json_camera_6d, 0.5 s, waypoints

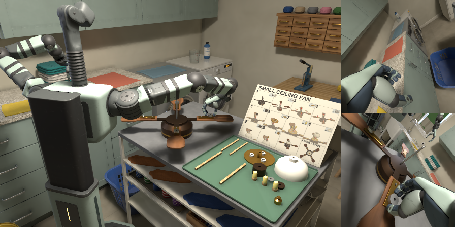R 218 3 1406, 3 91 42, -95 -10 28, 31, tips 13 19 104, 18 62 105, 3 63 105, -11 63 102. L -586 -216 1513, 1 91 42, -12 42 -90, 48, tips 13 -9 104, 17 -70 106, 4 -70 105, -10 -71 103. Base. Camera 712, -1 -91 -42
{"right": {"position": [0.218, 0.003, 1.406], "rotation": [-0.297, 0.410, -0.862, -0.955, -0.103, 0.280], "gripper": 0.031, "thumb": [0.013, 0.019, 0.104], "index": [0.018, 0.062, 0.105], "middle": [0.003, 0.063, 0.105], "ring": [-0.011, 0.063, 0.102]}, "left": {"position": [-0.586, -0.216, 1.513], "rotation": [0.993, 0.038, -0.113, -0.119, 0.420, -0.900], "gripper": 0.048, "thumb": [0.013, -0.009, 0.104], "index": [0.017, -0.070, 0.106], "middle": [0.004, -0.070, 0.105], "ring": [-0.010, -0.071, 0.103]}, "base": [0.000, 0.000, 0.000]}

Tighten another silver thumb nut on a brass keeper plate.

{"right": {"position": [0.217, 0.002, 1.405], "rotation": [0.079, 0.417, -0.906, -0.997, 0.048, -0.065], "gripper": 0.033, "thumb": [0.013, 0.018, 0.104], "index": [0.018, 0.062, 0.105], "middle": [0.003, 0.062, 0.105], "ring": [-0.011, 0.063, 0.102]}, "left": {"position": [-0.587, -0.216, 1.513], "rotation": [0.993, 0.037, -0.114, -0.119, 0.419, -0.900], "gripper": 0.048, "thumb": [0.013, -0.009, 0.104], "index": [0.018, -0.070, 0.105], "middle": [0.003, -0.070, 0.106], "ring": [-0.010, -0.071, 0.103]}, "base": [0.000, 0.000, -0.001]}
